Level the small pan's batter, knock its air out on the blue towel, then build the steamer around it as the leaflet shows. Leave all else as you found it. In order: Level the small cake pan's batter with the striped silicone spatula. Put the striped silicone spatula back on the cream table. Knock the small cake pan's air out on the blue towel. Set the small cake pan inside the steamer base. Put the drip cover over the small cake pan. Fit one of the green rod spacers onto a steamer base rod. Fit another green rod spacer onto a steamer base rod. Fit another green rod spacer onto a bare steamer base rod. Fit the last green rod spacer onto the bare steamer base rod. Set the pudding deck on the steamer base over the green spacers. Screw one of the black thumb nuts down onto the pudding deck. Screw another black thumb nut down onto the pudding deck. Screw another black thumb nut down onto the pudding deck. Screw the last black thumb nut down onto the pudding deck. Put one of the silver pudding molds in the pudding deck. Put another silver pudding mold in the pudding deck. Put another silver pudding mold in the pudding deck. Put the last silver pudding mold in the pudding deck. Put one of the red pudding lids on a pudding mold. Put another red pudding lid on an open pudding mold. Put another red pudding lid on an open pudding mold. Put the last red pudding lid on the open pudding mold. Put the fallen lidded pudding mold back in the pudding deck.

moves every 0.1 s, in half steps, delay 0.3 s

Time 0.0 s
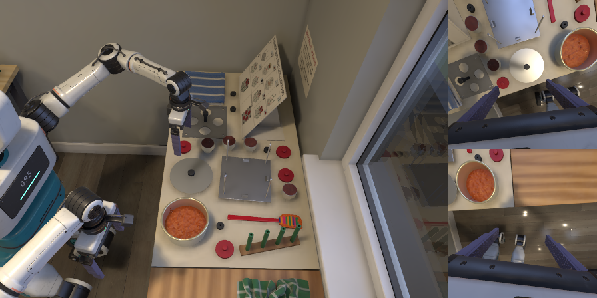C552 R429739340500600500479500402128e383683282 L472747451500600500479500402128e411692494

hold
B500500502
B500500508
B500500516
B500500524
L499500501 B500500531
R501500501 B500500538
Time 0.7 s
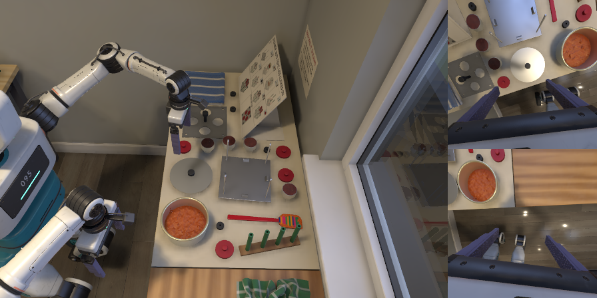C552 R430739341500600500480500402128e384683283 L471747452500600500480500402128e410692495

L500500503 B500500546
B500500552
R499500501 B500500558
B500500564
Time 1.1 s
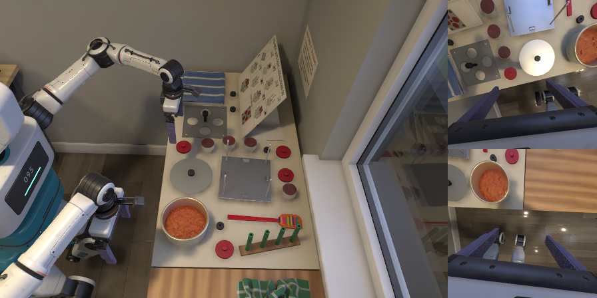C552 R434739350500600500489500401128e394683288 L465747465500600500489500401128e401692502

L499500501 B500500569
B500500572
B500500576
B500500579
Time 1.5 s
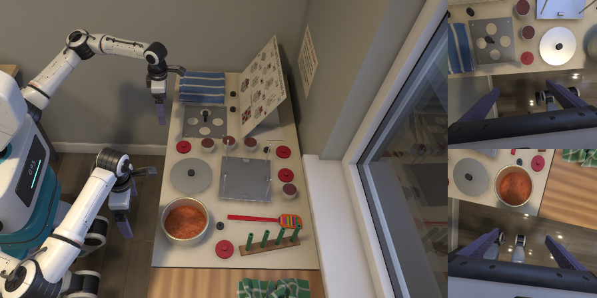C552 R440739372500600500509500400128e411683301 L447747490500600500509500400128e380692512

B500500581
R500500503 B500500582
B500500583
R500500500 B500500583
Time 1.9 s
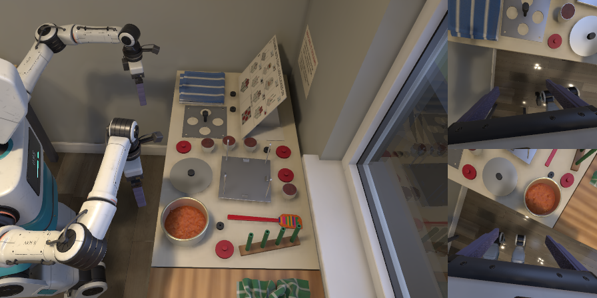C552 R441739398500600500532500405128e429683321 L421747515500600500532500405128e350692521

B500500582
B500500580
B500500577
B500500574
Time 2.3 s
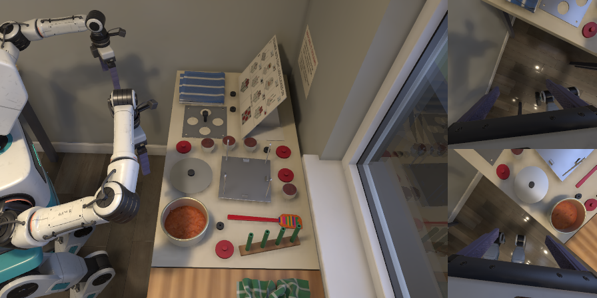C552 R436739422500600500552500415128e443683348 L391748531500600500552500415128e317692521

B500500571
B500500566
B500500561
B500500555
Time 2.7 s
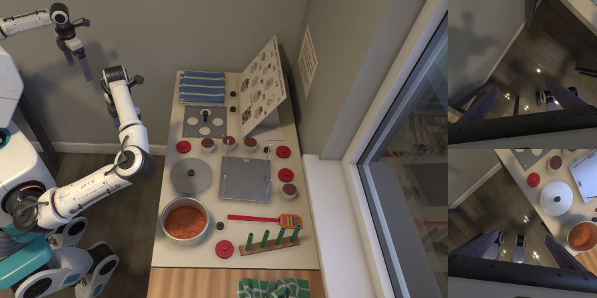C552 R426739446500600500571500429128e450683376 L356747541500600500571500429128e287692514

R501500499 L501500499 B500500549
B500500542
B500500535
B500500527
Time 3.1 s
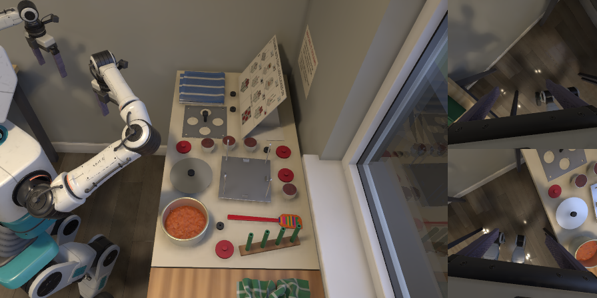C552 R412739464500600500584500445128e450683398 L324747543500600500584500446128e264692504

L501500501 B500500520
R501500499 B500500512
L503500500
hold
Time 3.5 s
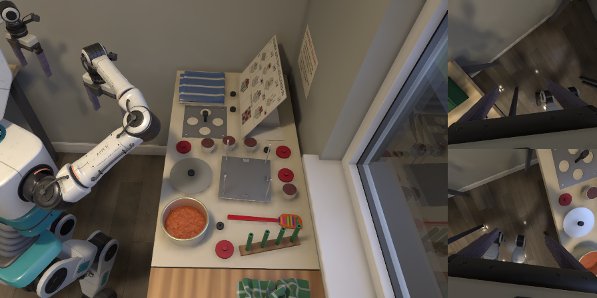C552 R405739471500600500588500453128e449683411 L310747542500600500589500454128e252692496

hold
hold
hold
B501500498
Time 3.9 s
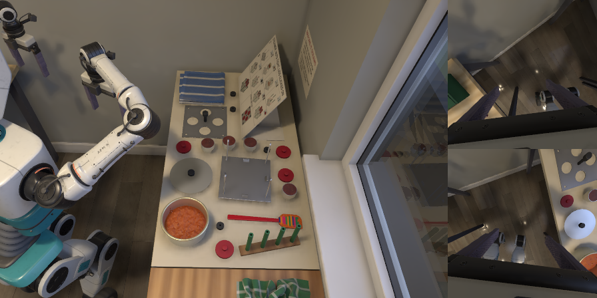C552 R404739472500600500589500455128e449683413 L308747542500600500589500455128e250692494

B503500492
B506500485
B510500477
L503500500 B513500470
R503500500 B516499462
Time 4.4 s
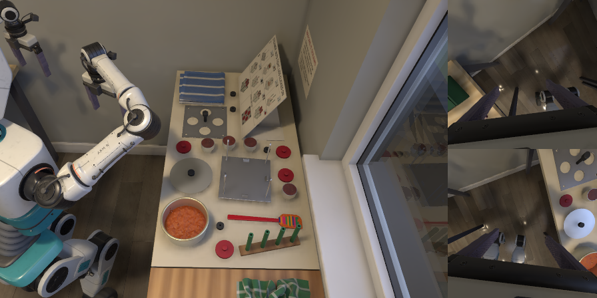C552 R405739472500600500589500454128e449683413 L309747542500600500589500454128e252692496

B518499455
B521499449
L501500501 B523499444
B525499438
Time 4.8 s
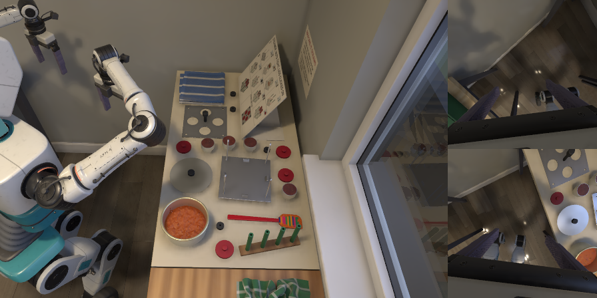C552 R416739469500600500584500445128e453684407 L329747549500600500584500445128e264692507

R501502499 B527498433
L501500499 B529498429
B531498425
B532498422
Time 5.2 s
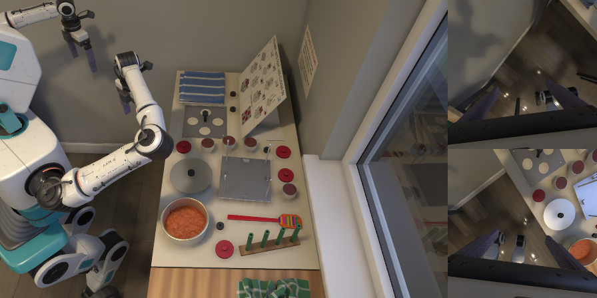C552 R434739462500600500573500431128e459684394 L362747556500600500573500431128e290692525

B533497419
B534497418
L501500499 B534497417
B534498417
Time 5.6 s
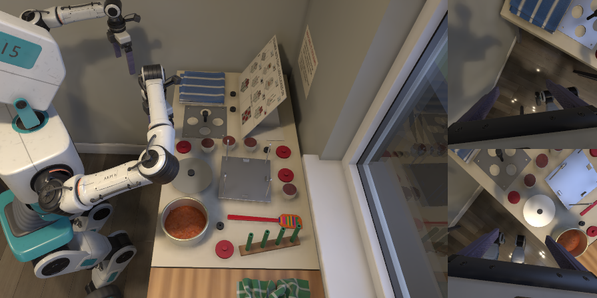C552 R453739450500600500557500418128e465684376 L401748556500600500558500418128e329692542

B534498417
B533497418
B532497420
B532498423
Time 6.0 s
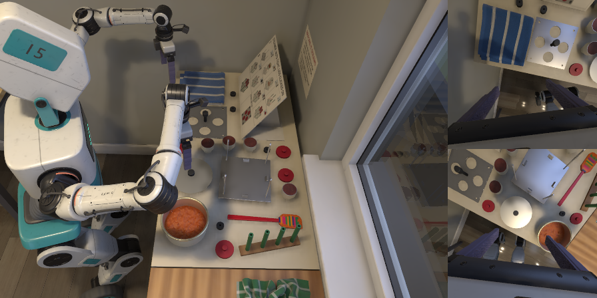C552 R474739427500600500532500405128e465684355 L455748543500600500532500405128e375692550

B530498427
B528498431
B527498435
B525499440
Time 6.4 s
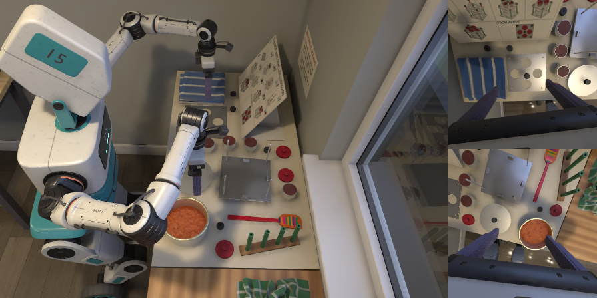C552 R487739403500600500508500400128e461684336 L496748521500600500509500400128e421692546

L500500503 B522499446
B519499452
R499498501 B517499458
B514500465
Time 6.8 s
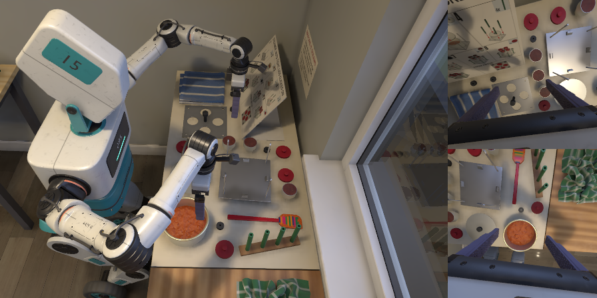C552 R492739385500600500491500400128e454684321 L521748499500600500492500400128e456692535

B511500473
L499500501 B508500480
B505500488
R501500501 L499500501 B502500495
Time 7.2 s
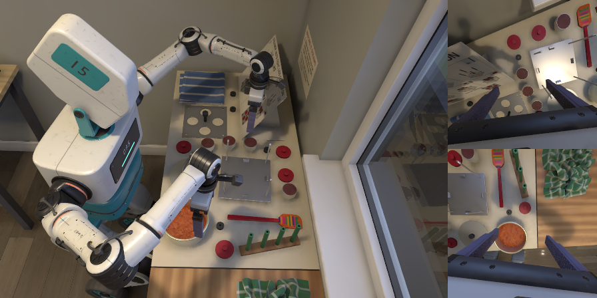C552 R494739369500600500477500403128e448684312 L539748479500600500478500403128e478692524

hold
hold
hold
hold
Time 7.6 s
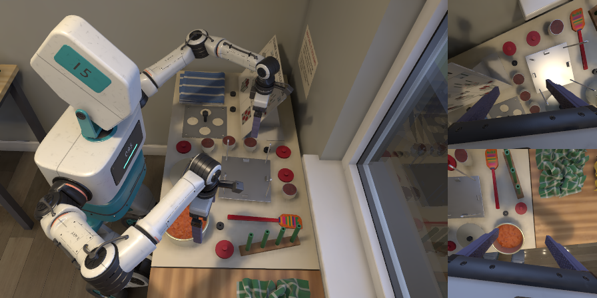C552 R494739366500600500474500403128e446684310 L542748474500600500475500403128e484692521

R510500474500500500460 L503502473498498496460
R521500444500500500460 L507502442498496490460
R532500413500500500460 L509502406499494486460
R541500394 L511502386498492482460e526480448
R542500387500500500461 L513504375496492480460e528478436
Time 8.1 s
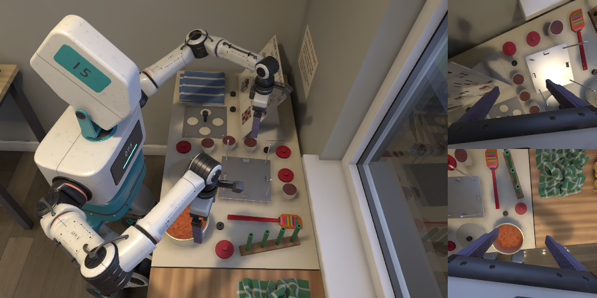C552 R495739364500600500475500403128e445684309 L542748473501600499475500403128e485692520

R541500392 L513502372496490480460e527480428
R534500412 L512504371496490480460e526484421
R524500438 L513504372495492479473e522486415
R512500468 L513502372495492479500e518486408
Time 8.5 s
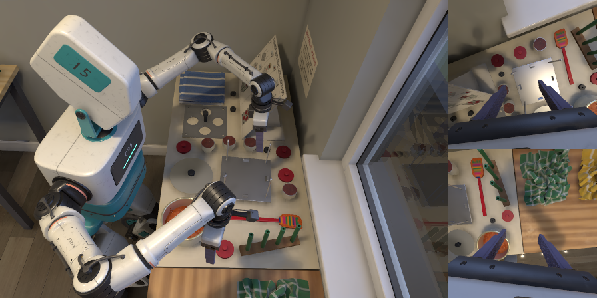C552 R503739343499600501475501403085e442688304 L545748449514599499481502402088e490688509

L513504375495492479500e515490400
L513520378496492480500e512502400
R500498503499500499500 L512542387496492483500e509514403
L510576417496494486500e510530426
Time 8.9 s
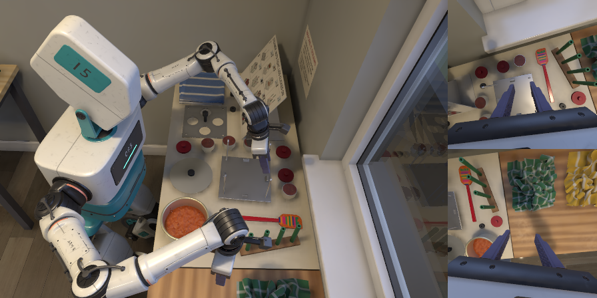C552 R509739329499600501475501403068e441690303 L548749421529596498488502401042e495685490

R500500500 L506604452498498490500e513546455
L505618480498500496500e516552477
L501616496e515552489
L500594500499500499500e511544494
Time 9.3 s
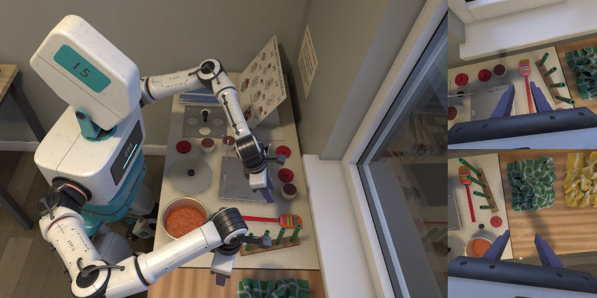C552 R509739329500600500475500403068e441690302 L550755399539592498493501400042e498688469

L499566501e507532495
L500534503
hold
L500500500
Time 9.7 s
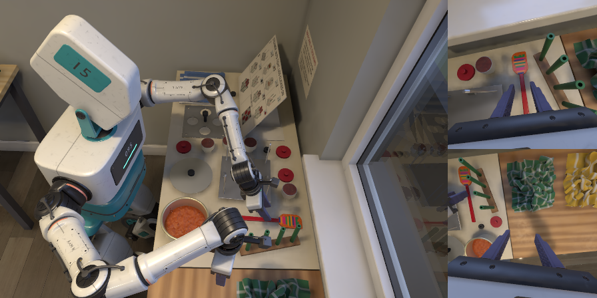C552 R509739329500600500475500403068e441690302 L551782395542591498494501400042e501699465

hold
L500502500
L501514501
L501528501
L499534501
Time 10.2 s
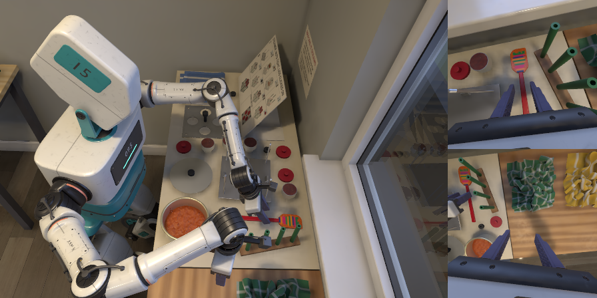C552 R509739329500600500475500403068e441690302 L551786395542591498494500400042e501701465

L499530501
L499516499
hold
L500500500
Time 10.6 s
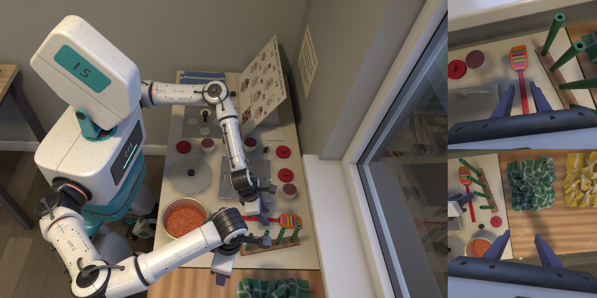C552 R509739329500600500475500403068e441690302 L551791395542591498494500400042e502704464

L500500500499500501460
L500500500499500501460
L500500500500500500460
L500500500500500500470
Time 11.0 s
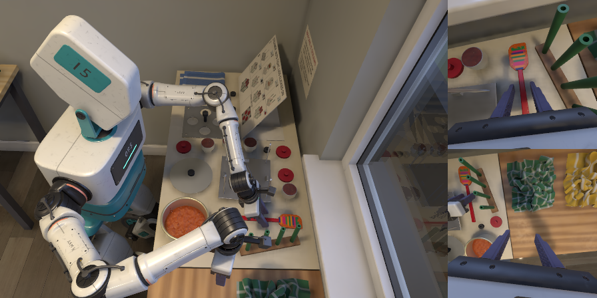C552 R509739329500600500475500403068e441690302 L551793395542591498494500400042e502705464

hold
hold
hold
hold
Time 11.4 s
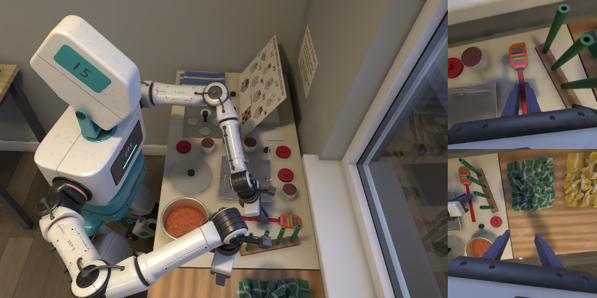C552 R509739329500600500475500403068e441690302 L551794395542591497494500400014e502705464

L493472499
L486440498500496503500e493462507
L473416497500492508500e490452505
L460404496501492511500e488448508
L456400498501492511500e485446508
L455400500501490511500e483448504
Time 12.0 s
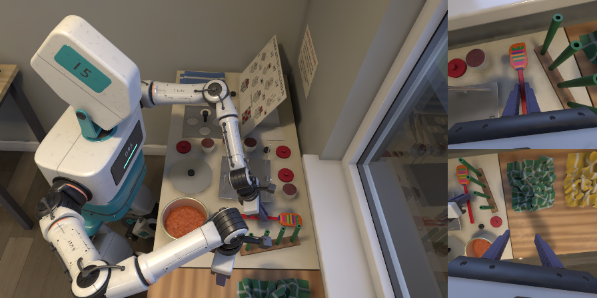C552 R509739329500600500475500403068e441690302 L550789395542591497494499400014e501701465

L455400497501490511500e482452500
L450404496499488513500e481456497
L434414492497484519500e481462497
L417428493494480522500
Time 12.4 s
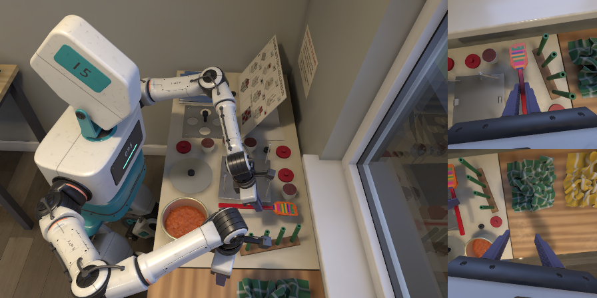C552 R509739329500600500475500403068e441690302 L540766395534594500502499400014e498690466

L402454490492476527500
L389476489489472533500
L383492486486470536500e501498517
L382498485486468536500e503500521
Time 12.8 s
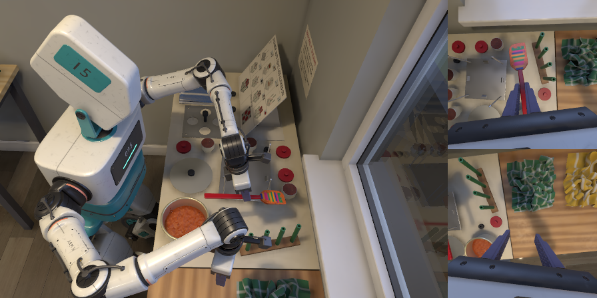C552 R509739329500600500475500403068e441690302 L526747393522598500514497401014e494681466

L380500484486468536500e506506527
L380502484485468538500e509512529
L380504484485468538500e509514532
L386504483486470536500e510518531
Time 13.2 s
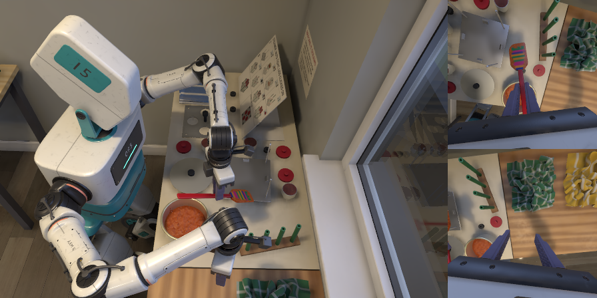C552 R509739329500600500475500403068e441690302 L501744390498600493536494407014e494680469

L410514486487476529500e510518525
L439522490493484520500
L470516495495490512500
hold
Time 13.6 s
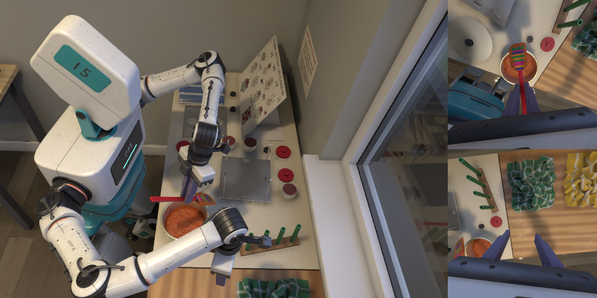C552 R509739329500600500475500403068e441690302 L479744387478596481556496417014e496682475

L500502500
L500502500
L500504500
L501512501
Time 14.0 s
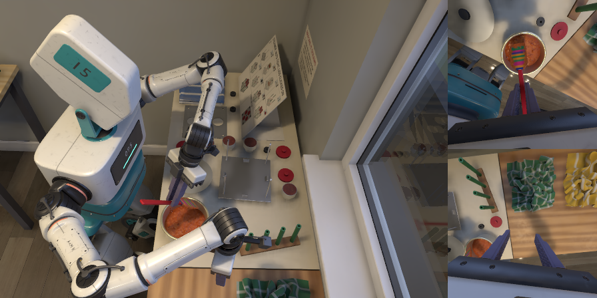C552 R509739329500600500475500403068e441690302 L467747385469591473565500424014e497685478

L501524501
L503538503
L504546504
L503546505
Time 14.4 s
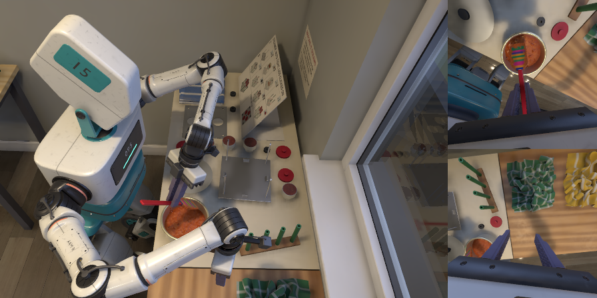C552 R509739329500600500475500403068e441690302 L467748385469591473564500424014e497685478

L504540504
L503530505
L503520503
L506510500
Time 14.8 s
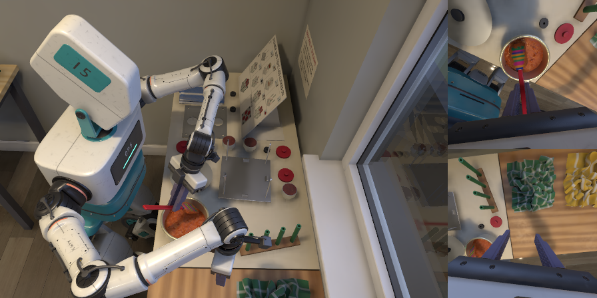C552 R509739329500600500475500403068e441690302 L468757386469591473564499424014e499690478

L510504495
L516500491
L520498483
L518498474
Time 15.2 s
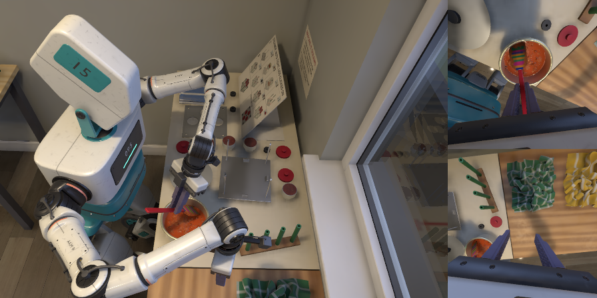C552 R509739329500600500475500403068e441690302 L469762386469591473564500424014e500692479

L512500465
L504500463e497496462
L501500463
L497500465499502499500
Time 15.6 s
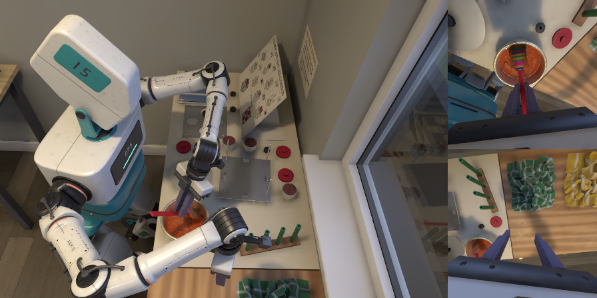C552 R509739329500600500475500403068e441690302 L473762383469591473564500424014e500693475

L493500466499506499500
L484500473500512500500
L478498480500520500500
L474498490499530499500
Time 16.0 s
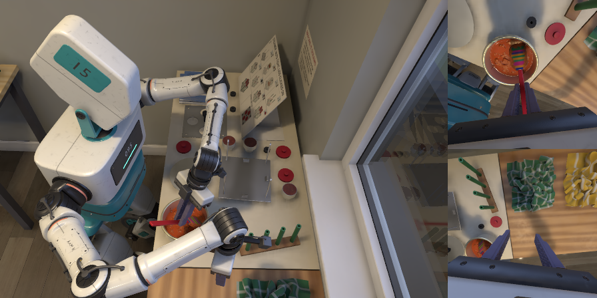C552 R509739329500600500475500403068e441690302 L473762376469591473564500423014e500693467

L472500501500540500500
L470500513500548500500
L470500519500554500500e494510471
L473500524500556500500
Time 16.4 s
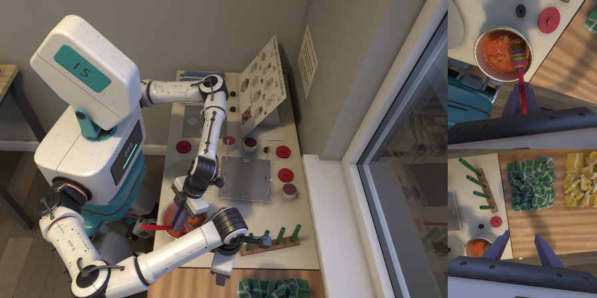C552 R509739329500600500475500403068e441690302 L469762370465591478551499414014e499695460

L475500528500558500500
L479500532500560500500
L483500533500560500500
L488500535500560500500
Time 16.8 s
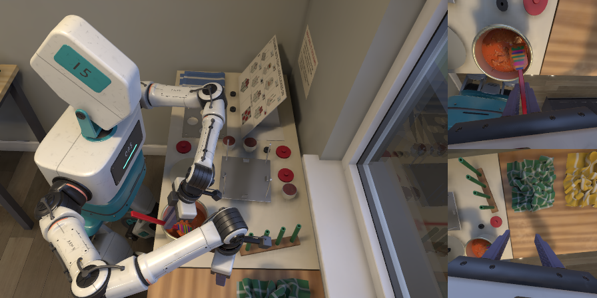C552 R509739329500600500475500403068e441690302 L463762373460591491520499402014e498698453

L489500536500560500500e490498475
L493500537500560500500
L498500538500560500500
L503500538500560500500
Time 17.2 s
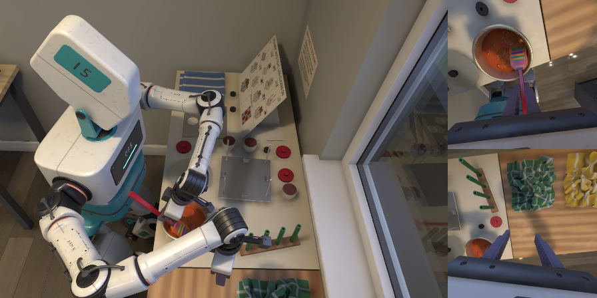C552 R509739329500600500475500403068e441690302 L459762381461591512470500404014e497701448

L508500536500560500500
L510500536501560501500e491484489
L515500535501560501500e488466495
L520498532500560500500e486454498
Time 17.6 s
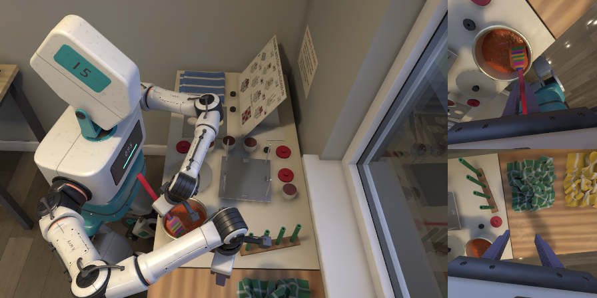C552 R509739329500600500475500403068e441690302 L458762389469591526436500423014e495701444

L523500531500560500500e489464501
L526500528500558500500e488460505
L530500524500558500500e489464506
L532498521500560500500e488462508
